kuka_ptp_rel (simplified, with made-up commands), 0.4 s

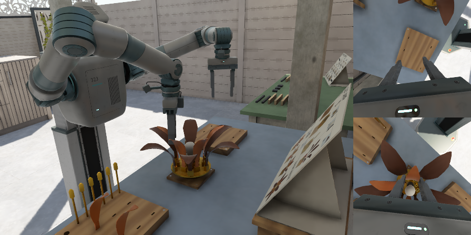R joints 121 17 -118 113 -66 64 53, 499 -37 166, -3 -1 -100, -50 87 0, 45. L joints 121 56 -108 111 -72 91 -7, 536 328 246, 0 0 -100, -87 -50 0, 73. Torso joints 665. Base. Camera 1031 -770 578, -53 77 -34, 83 55 -5

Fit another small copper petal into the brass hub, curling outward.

R: PTP_REL {A1 0.01, A2 0.01, A3 0.03, A4 0.05, A5 0.01, A6 0.04, A7 0.05}
R: GRIP(35.1)
